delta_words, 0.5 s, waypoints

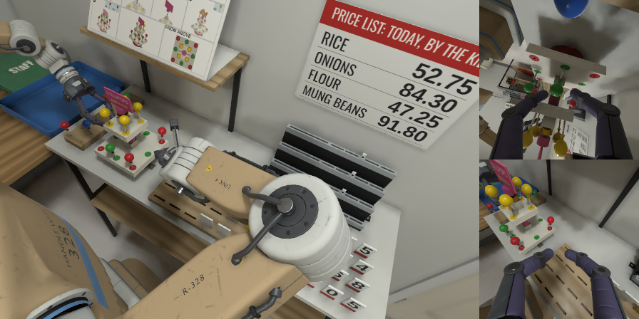R -104 546 460, -20 64 74, 97 0 26, 17, tips 0 -17 146, 0 17 146. L -363 631 640, 65 63 -42, 32 27 91, 35, tips 0 26 146, 0 -26 147. Base. Camera 1617, 9 77 63, 99 -12 0

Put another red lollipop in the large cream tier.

R left 1 open 1t500500500i500500500 L left 131 down 24 away 14 tipaway 4 ccw 7 tipright 16 open 1t500501500i500500500 B500500500
